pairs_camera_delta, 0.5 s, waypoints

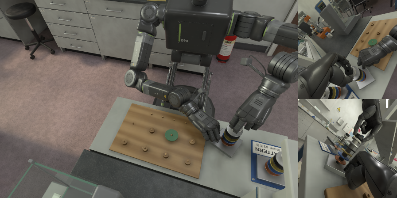R 265 162 734, 42 87 28, 43 8 -90, 0, tips 21 44 80, 17 48 124, 6 43 74, -10 40 66, -22 39 60. L 304 84 628, 6 62 78, 73 -56 39, 24, tips 16 -27 124, 24 -67 126, 6 -66 125, -10 -41 58, -22 -41 53. Base. Camera 1513, -5 -62 -78

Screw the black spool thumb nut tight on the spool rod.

R: position x=-1 y=+11 z=+12 rotation rx=+1.3 ry=-0.5 rz=+0.9 thumb thumb_x=+1 thumb_y=+0 thumb_z=+0 index index_x=+2 index_y=-11 index_z=-5 middle middle_x=+0 middle_y=+0 middle_z=+0 ring ring_x=+0 ring_y=+0 ring_z=+0 little little_x=+0 little_y=+0 little_z=+0 | L: position x=+0 y=+1 z=+1 rotation rx=+3.4 ry=+35.9 rz=+45.4 grip=-15 thumb thumb_x=+0 thumb_y=-15 thumb_z=-4 index index_x=-1 index_y=+10 index_z=-2 middle middle_x=+0 middle_y=+9 middle_z=-3 ring ring_x=+0 ring_y=-1 ring_z=-2 little little_x=+0 little_y=-1 little_z=-2 | base forward=+0 left=+0 turn_left=+0.0
